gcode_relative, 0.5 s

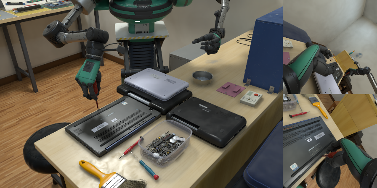R 530 -235 89, -18 4 -98, 85 -49 -17, 9, tips 15 33 124, 23 59 125, 5 56 125, -10 43 56, -22 42 51. L 363 211 207, 37 -93 -2, -93 -36 -3, 42, tips 15 -18 124, 23 -75 126, 6 -75 125, -10 -40 66, -21 -39 60. Base. Camera 1373 -137 584, -85 8 -51, 11 99 -2

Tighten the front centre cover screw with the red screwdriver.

T1 G91 G1 X-1.0 Y-1.5 Z0.0 A0.1 B-0.1 C-13.7 S0.6
T2 G91 G1 X0.0 Y0.0 Z0.0 A0.0 B0.0 C0.0 S42.0
